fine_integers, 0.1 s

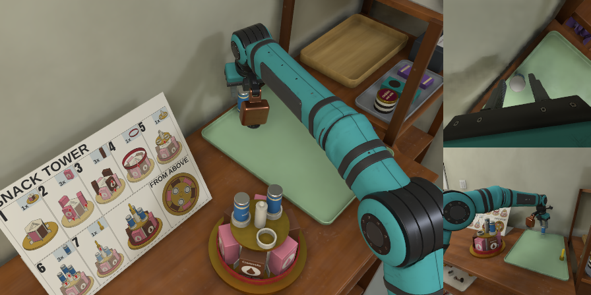R 1005 -293 83, 29 -17 -94, -50 -86 0, 47. Camera 305 364 918, 51 -42 -75, -64 -77 -1
100450,-29259,8277,29028,-7810,5060,4732

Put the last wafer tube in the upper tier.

100383,-29215,7177,29035,-7814,5042,4732
